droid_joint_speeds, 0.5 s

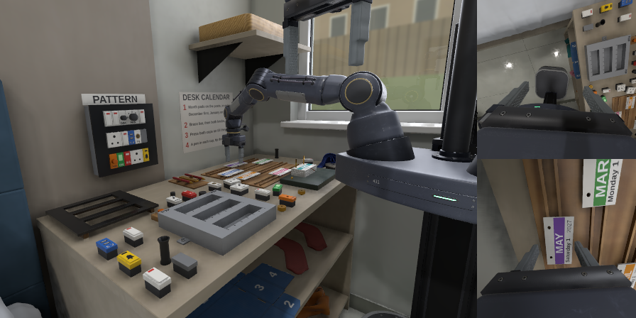R joints 68 64 -55 41 51 70 62, 125 -806 818, 0 0 -100, -30 96 0, 72. L joints -42 36 -5 73 -13 84 41, 445 -35 1147, 0 0 -100, 0 -100 0, 110. Torso joints 552. Base. Camera 777 249 1093, -53 -82 -21, -84 54 -3

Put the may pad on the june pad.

[-0.01, 0.02, 0.00, 0.07, 0.01, -0.08, 0.05, 0.35, 0.00, 0.00, 0.00, 0.00, 0.00, 0.00, 0.00, 0.00, 0.000, 0.000, 0.000, 0.000]
